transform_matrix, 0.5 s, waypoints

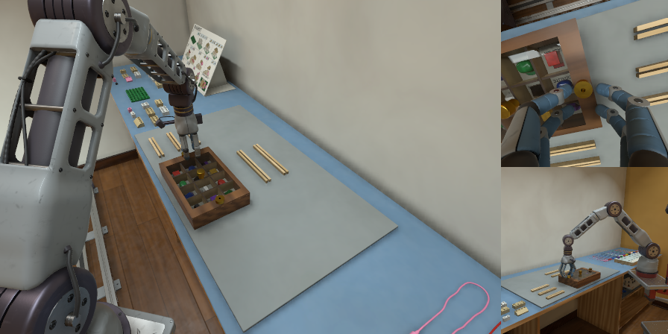R 922 33 841, -1 0 -100, 86 51 0, 35, tips 18 -25 147, 18 25 147, -18 25 147, -18 -25 146. Base. Camera 204 -323 1402, 76 15 -63, 19 -98 0
matrix: -0.506 0.863 -0.005 0.922 0.863 0.506 0.005 0.033 0.007 -0.002 -1.000 0.841; gripper: 0.035; thumb: 0.018 -0.025 0.147; index: 0.018 0.025 0.147; middle: -0.018 0.025 0.147; ring: -0.018 -0.025 0.146
base: 0.000 0.000 0.000

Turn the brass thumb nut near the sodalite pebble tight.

matrix: -0.993 -0.114 -0.007 0.930 -0.114 0.993 0.005 0.051 0.007 0.006 -1.000 0.841; thumb: 0.018 -0.026 0.147
